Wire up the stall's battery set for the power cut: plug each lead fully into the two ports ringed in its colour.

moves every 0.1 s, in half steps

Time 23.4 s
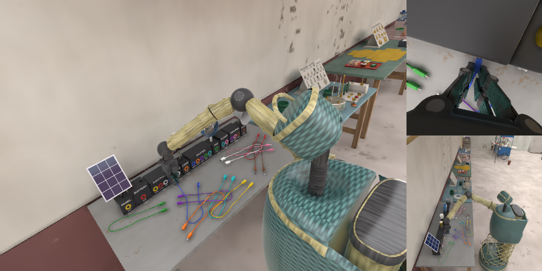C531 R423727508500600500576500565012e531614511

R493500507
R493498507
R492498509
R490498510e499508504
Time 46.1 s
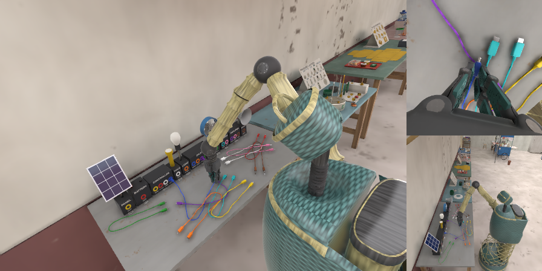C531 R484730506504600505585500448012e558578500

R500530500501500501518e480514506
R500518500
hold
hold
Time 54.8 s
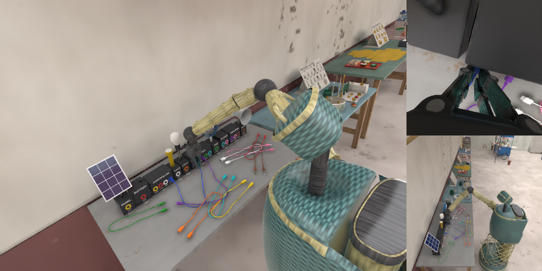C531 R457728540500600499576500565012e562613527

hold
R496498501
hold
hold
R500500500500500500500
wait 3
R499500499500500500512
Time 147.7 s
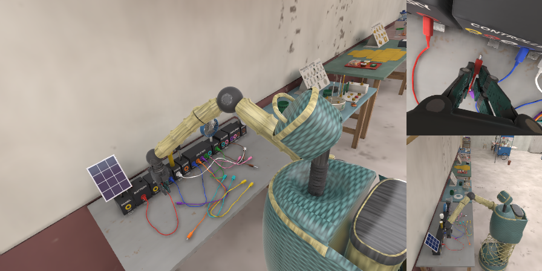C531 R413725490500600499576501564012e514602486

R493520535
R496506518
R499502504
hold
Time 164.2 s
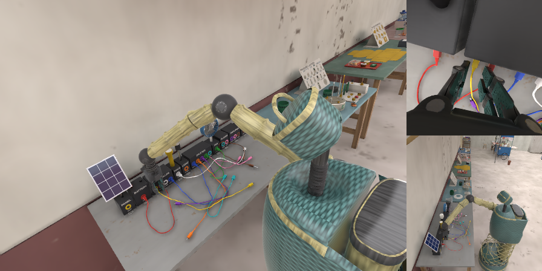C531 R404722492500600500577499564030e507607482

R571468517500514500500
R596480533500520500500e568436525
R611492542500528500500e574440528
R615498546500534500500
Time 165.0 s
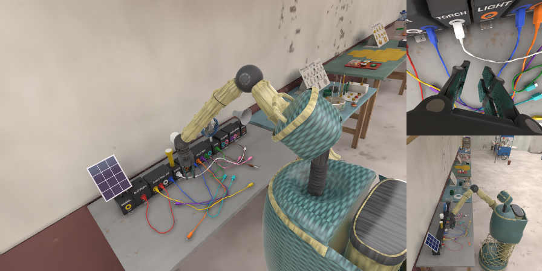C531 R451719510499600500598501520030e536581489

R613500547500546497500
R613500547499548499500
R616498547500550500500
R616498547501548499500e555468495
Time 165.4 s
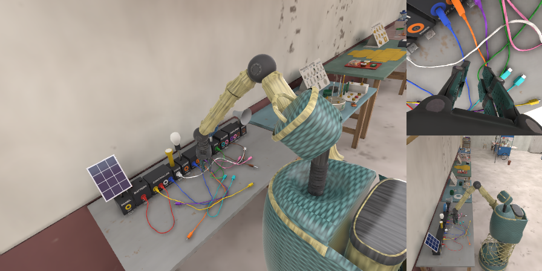C531 R473719520499600500599501487030e550572489

R615498546500548497500e554472500
R612500546500546497500e551474497
R612498546501544499500e551478497
R612498546501544499500e551480500
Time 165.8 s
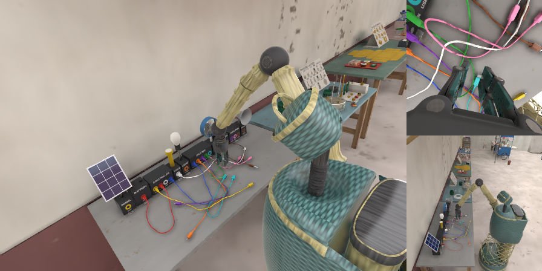C531 R501719531500600500586500450030e562567489

R615498546500542500500
R613502547500538500500
R612508546500534497500
R605514545500528497500e544500515
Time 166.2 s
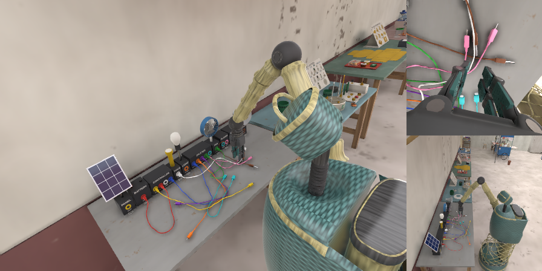C531 R526720542499600500569500428030e575564491

R594520539501522499500e541506521
R569522529501514499500e527508518
R544516518501506499500
R518508507
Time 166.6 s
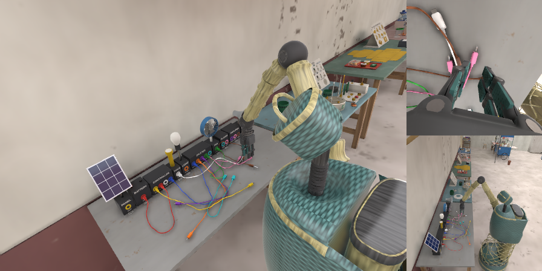C531 R540724548499600500562500421030e583565495

hold
hold
R499500501
R500508503
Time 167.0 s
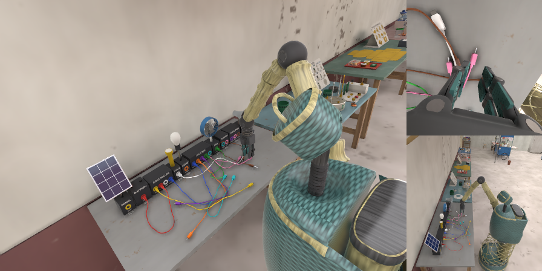C531 R540724548500600500562500422030e582566495

R500516503
R501522504499498499500
R501526504499496499500
R500528503
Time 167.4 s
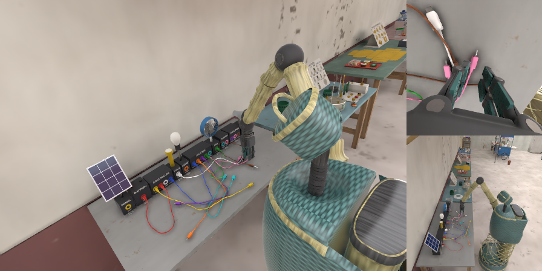C531 R541729549501600500563499423030e580569499

R499526501
R500522500
R500520500501498501500
R500516500
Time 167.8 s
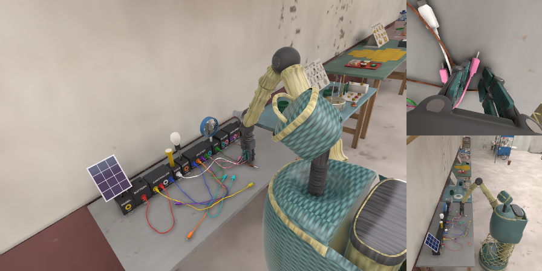C531 R541735549500600500564500423030e578572502

R500510500500500500500
hold
R499500499
hold
hold
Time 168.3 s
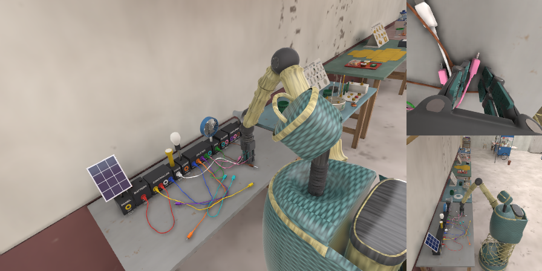C531 R541736549500600500564500423030e577573502

R497500503500500500493
R496500504500500500470
hold
hold
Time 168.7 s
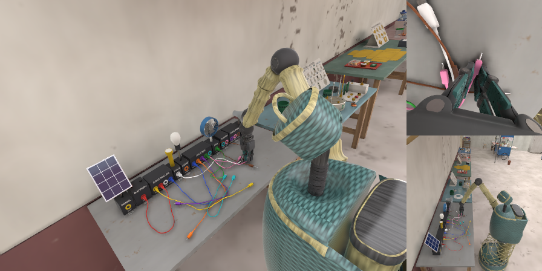C531 R540736550500600500564500423012e577573503

hold
hold
hold
hold
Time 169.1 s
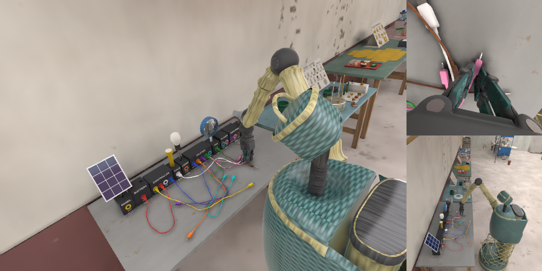C531 R540736550500600500564500423012e577573503

R499488501
R499474501
R499462499e520480483
R500460497e521478481
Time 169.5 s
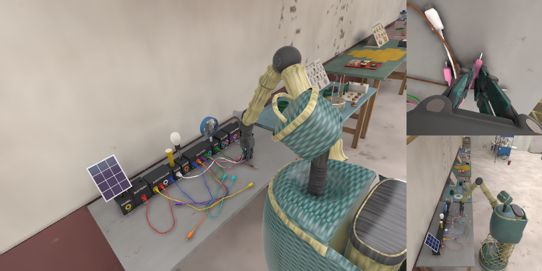C531 R540732550500600500564500423012e580570500

R500474500e511486486
R500492500e503496494
hold
hold
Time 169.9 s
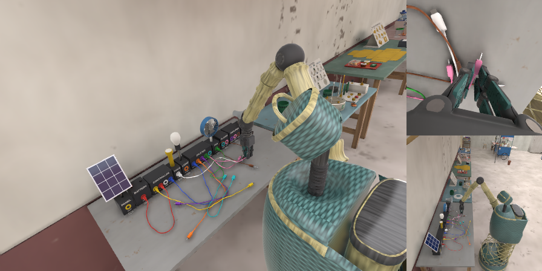C531 R540728550500600500564500423012e581568499

R493484499
R483466497
R470444496
R460426495e505468460
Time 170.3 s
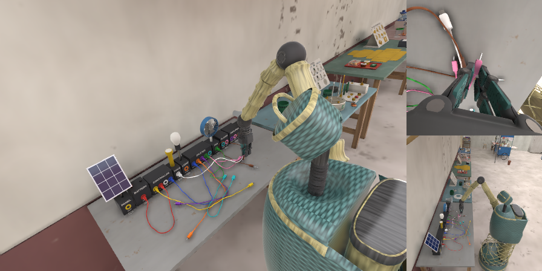C531 R536721550500600500564500423012e581565494

R452408492e508462452
R445394490500502500500e508460446
R442388493500504500500e505462443
R443386492500504500500e504466445
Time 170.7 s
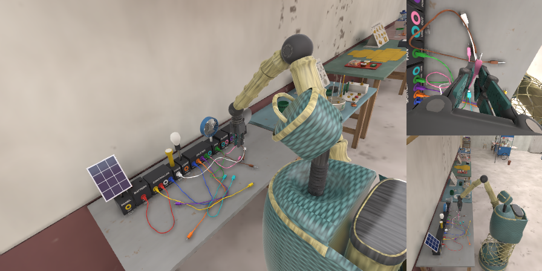C531 R525698548500600500563500422012e582557483

R448386493500504500500e507470448
R453384493500504500500e507472450
R458380495500504500500e507474453
R460378495500506500500e505478455
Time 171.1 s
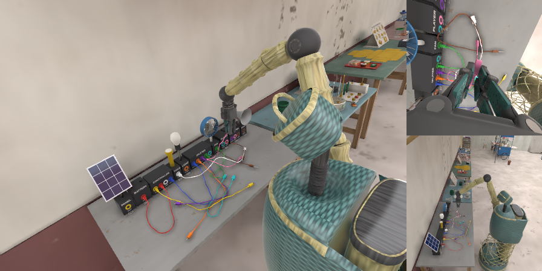C531 R514672546500600501560501420012e584550471

R466378495499506501500
R469380495499506501500
R473378496499506499500e501484465
R475376497499506499500e500488472
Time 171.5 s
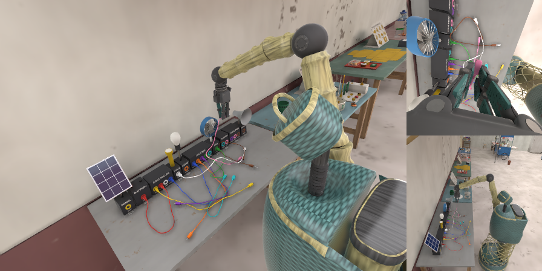C531 R507645545500600500557500418012e585546462

R479376499500504500500e498490473
R482376499500504500500e497492475
R483376497500506500500e494494480
R484376499500506500500e491496486
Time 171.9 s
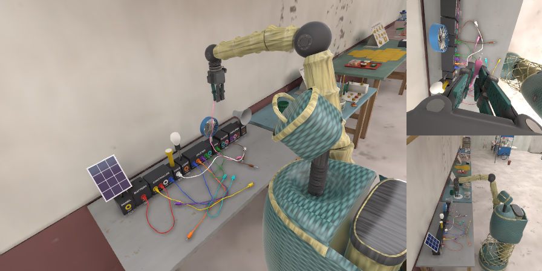C531 R503617544500600500554500416012e584544456

R486374500500504500500e487500490
R487374499500504500500e482502496
R486376497e477504503
R486380500500502500500e473508510
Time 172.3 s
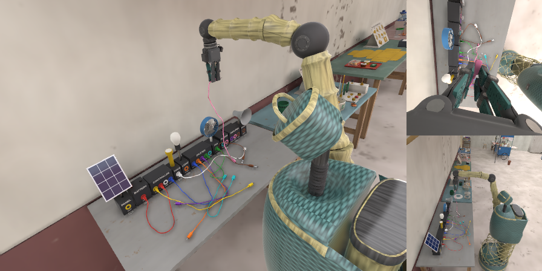C531 R500589544500600501551501414012e581544454

R487394501e472510514
R490414501499502499500e472510517
R492438500e477510514
R494462500
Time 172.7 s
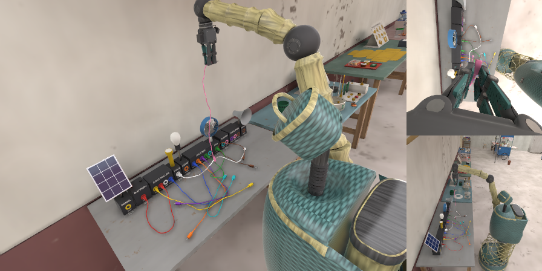C531 R498570544500600500550500414012e575546457

R497484503
hold
hold
hold
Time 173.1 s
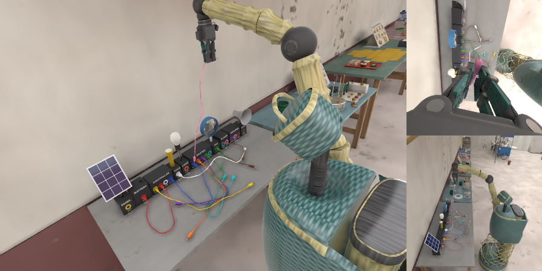C531 R498567544500600500550500414012e574547458

hold
hold
hold
R500498497
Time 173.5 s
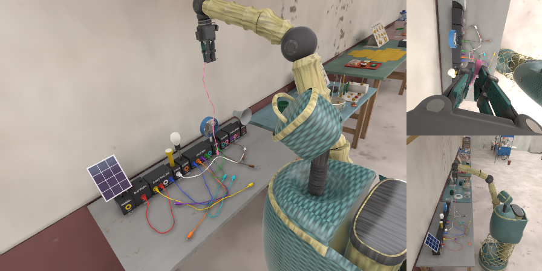C531 R498567544500600500550500414012e574547458

hold
hold
hold
hold
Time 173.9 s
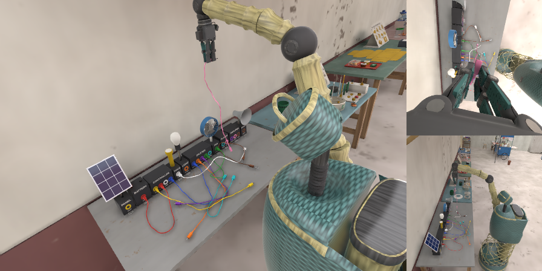C531 R498567544500600500550500414012e574547458

R500500500
hold
hold
hold
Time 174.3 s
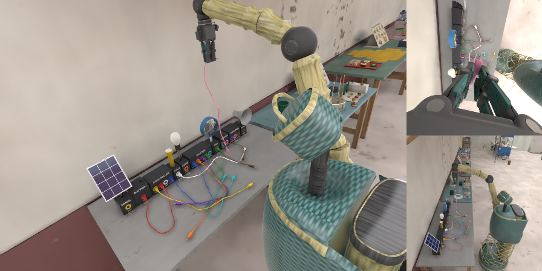C531 R498567544500600500550500414012e574547458

hold
hold
hold
hold
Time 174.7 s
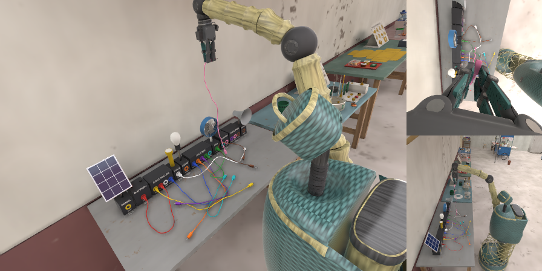C531 R498567544500600500550500414012e574547458

hold
hold
hold
hold
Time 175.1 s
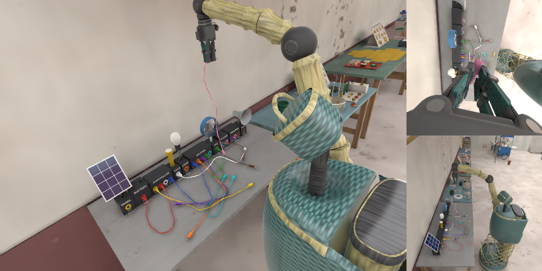C531 R498567544500600500550500414012e574547458

hold
hold
hold
hold
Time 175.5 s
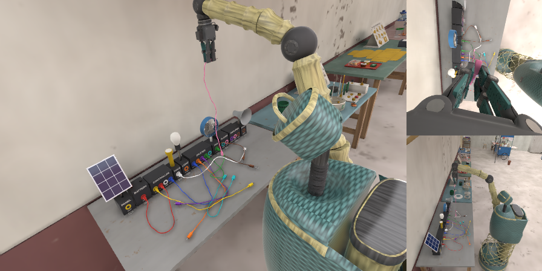C531 R498567544500600500550500414012e574547458

hold
hold
hold
hold
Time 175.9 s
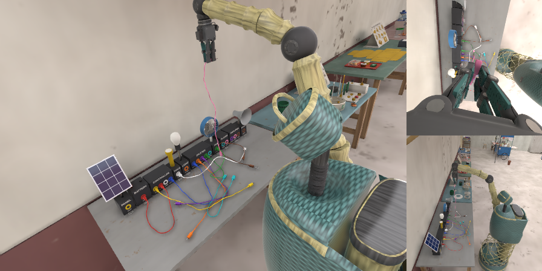C531 R498567544500600500550500414012e574547458

hold
hold
hold
hold
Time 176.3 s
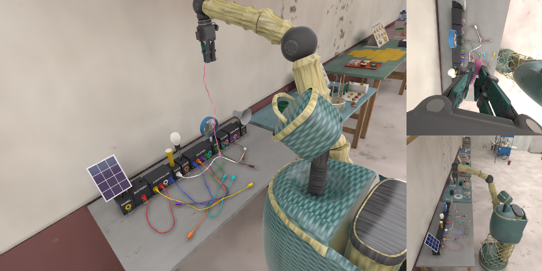C531 R498567544500600500550500414012e574547458

hold
hold
hold
hold
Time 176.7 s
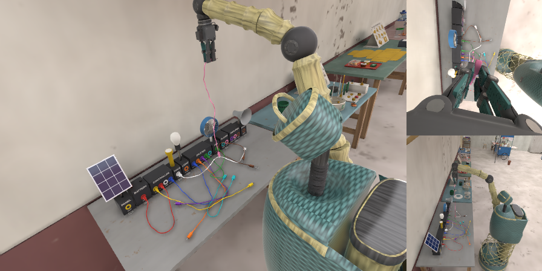C531 R498567544500600500550500414012e574547458

hold
hold
hold
hold
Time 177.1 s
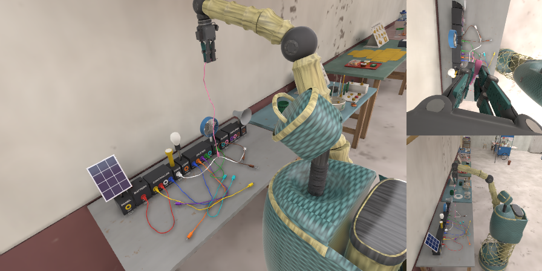C531 R498567544500600500550500414012e574547458

hold
hold
hold
hold
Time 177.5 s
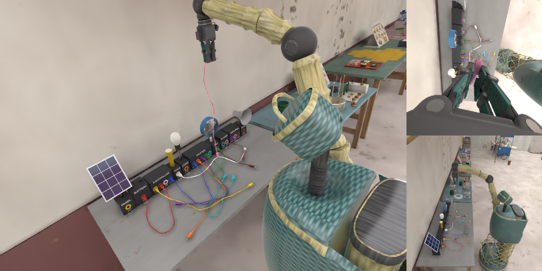C531 R498567544500600500550500414012e574547458

hold
hold
hold
hold
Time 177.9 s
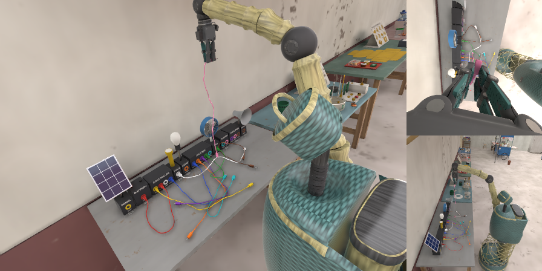C531 R498567544500600500550500414012e574547458

hold
hold
hold
hold
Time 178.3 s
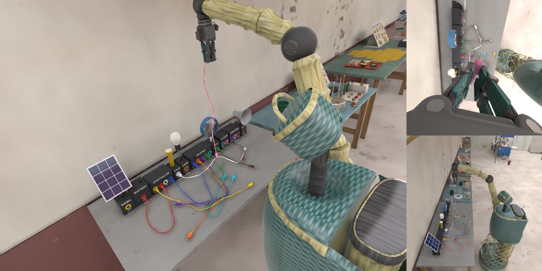C531 R498567544500600500550500414012e574547458

hold
hold
hold
hold
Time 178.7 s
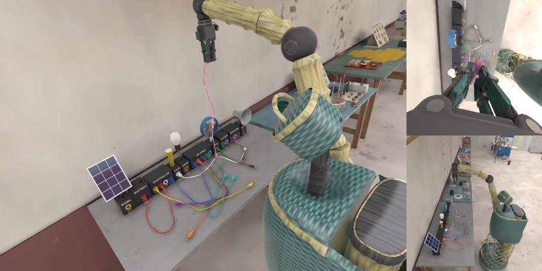C531 R498567544500600500550500414012e574547458

hold
hold
hold
hold
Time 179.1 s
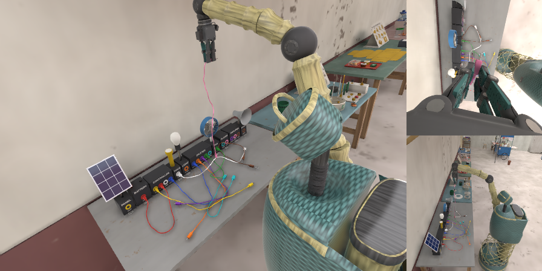C531 R498567544500600500550500414012e574547458

hold
hold
hold
R511500500503498503500
R523504500509498506500
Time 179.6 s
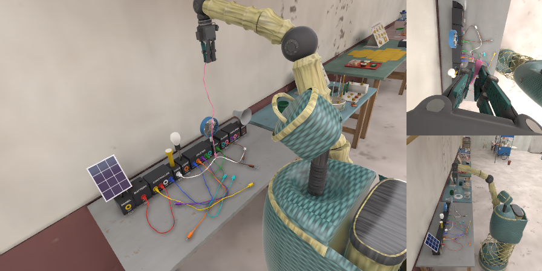C531 R498568544500600501551501414012e576546457

R540504500511498508500
R547506498514498511500
R537506500511498508500
R521502501506500503500
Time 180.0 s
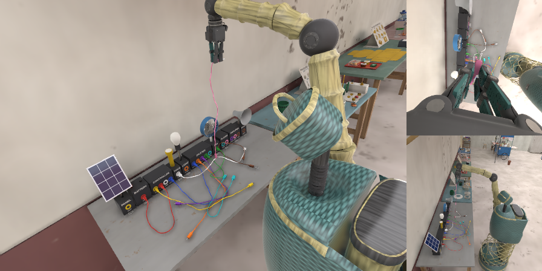C531 R507569544493599510552512415012e587542450

R509502503504500501500
R507506499e521498498
R508514497499498499500e551508542
R507518499499498499500e585524590
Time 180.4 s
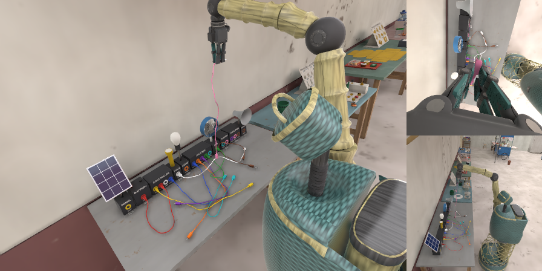C531 R509570544493599511552513416012e594542452

R510510504501498501500e602538610
R518488504506500506500e605548607
R523480500507500507500e577536570
R517492497506500506500e545518528
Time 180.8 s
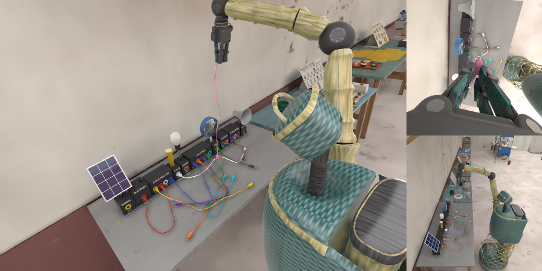C531 R512570545491599514552517416012e614550473

R510500496504500501500e527506507
R510502499504500501500e524504504
R534506500506498503500e550508501
R562510502510498504500e585528519
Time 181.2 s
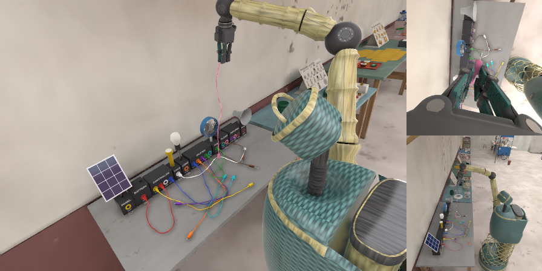C531 R517571545488598518552522417012e622552474

R581512501513498504500e612554549
R595516504513498501500e618576566
R602520508510496499500e612586569
R613522508506496494500e602592562
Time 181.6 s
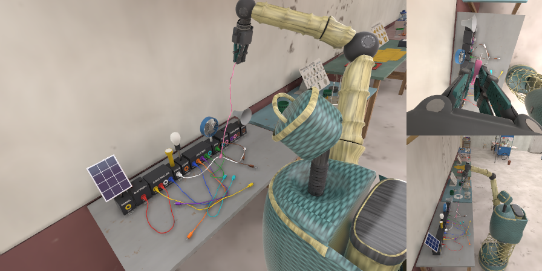C531 R534574546486595527553530421012e647567486

R622526511504498490500e592594555
R622532516503498489500e582592548
R618538526501498490500e574590539
R605544536500498489500e561584532
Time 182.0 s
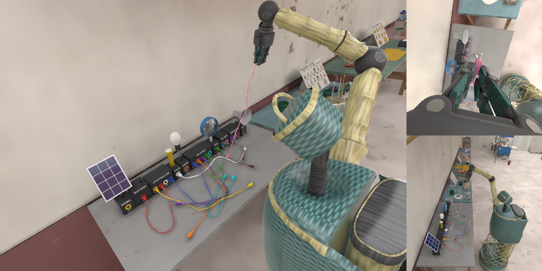C531 R564581550490595531556531423012e667588497

R591548545500496489500e548580531
R587558555500490489500e544582529
R587566563500486486500e544582524
R584576563500484486500e538594529
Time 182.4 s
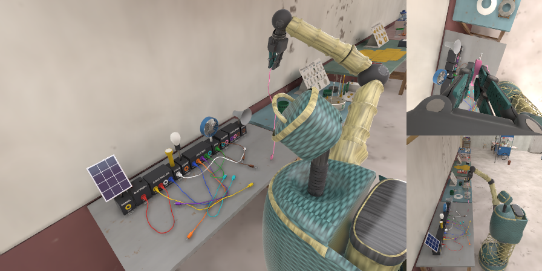C531 R582592560495595531562527427012e677606503

R575586560501484487500e536604532
R570594558501482487500e535604524
R570596555499480487500e537594511
R565594556498468484500e533582504
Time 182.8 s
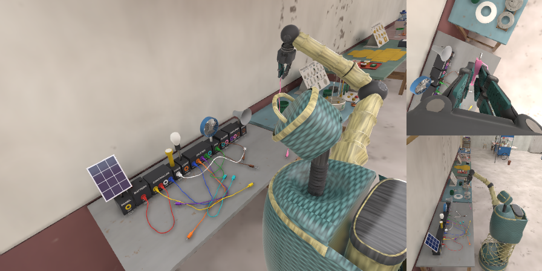C531 R601614575499595531575521437012e686629508

R555590560500452480500e525572503
R534584565500438477500e516558504
R510574564500430475500
R485572561498426476500
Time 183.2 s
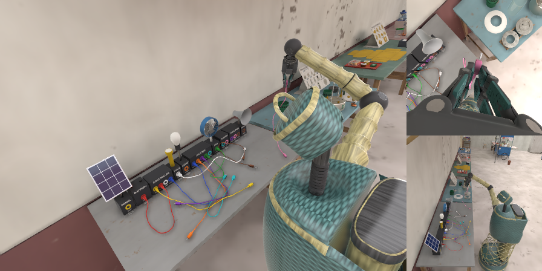C531 R610633590501595531597507476012e689641509

R464576560497424477500
R445582555491428480500
R427586549484434485500
R415588534479432485500
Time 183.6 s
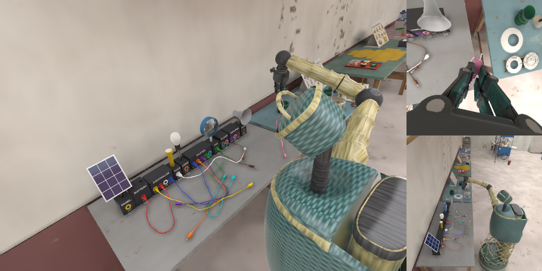C531 R600652603500597523595493529012e683636513

R410584515477430486500
R409586492479428487500
R409588472483430489500
R415592458490442493500
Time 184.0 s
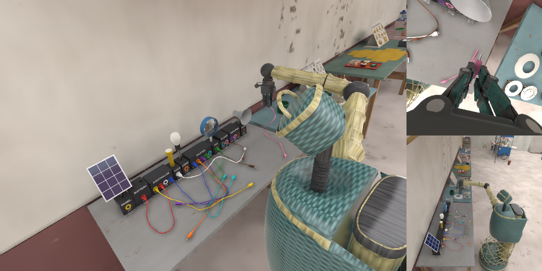C531 R583672603502600508566492574012e670628520

R419596448494458494500
R425598448497478497500e483518517
R425598454501496499500e477516520
R422602468503514500500e458504526
